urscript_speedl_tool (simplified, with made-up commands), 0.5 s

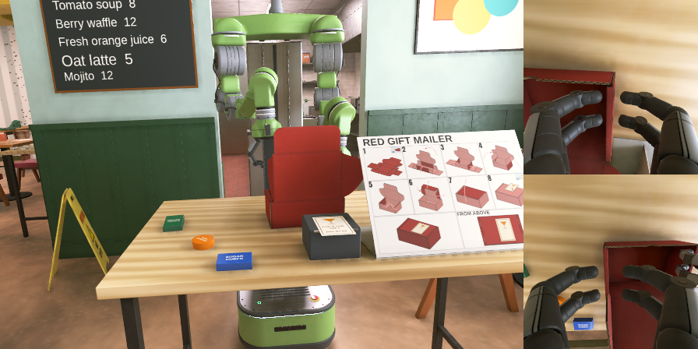R 15 205 1030, 3 100 0, 100 -3 9, 30, tips 18 -23 130, 18 23 130, -18 23 131, -18 -23 130. L 217 298 1043, -8 100 -1, 99 8 9, 22, tips 18 19 130, 18 -19 131, -18 -19 131, -18 19 131. Base. Camera 368, -1 22 98, 100 4 0

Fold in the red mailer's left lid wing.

right: speedl(in_tool([-0.007, -0.017, 0.170, -0.08, 0.01, -0.01]), a=5)
right: rq_move(221)
right: set_thumb([0.000, 0.010, 0.000])
right: set_index([0.000, -0.016, 0.000])
right: set_middle([0.000, -0.016, 0.000])
right: set_ring([0.000, 0.016, 0.000])
left: speedl(in_tool([-0.032, 0.057, -0.189, -0.05, 0.01, 1.26]), a=5)
left: rq_move(198)
left: set_thumb([0.000, 0.007, 0.001])
left: set_index([0.000, -0.005, 0.000])
left: set_middle([0.000, -0.005, 0.000])
left: set_ring([0.000, 0.005, 0.001])
set_base([0.000, 0.000, 0.000])
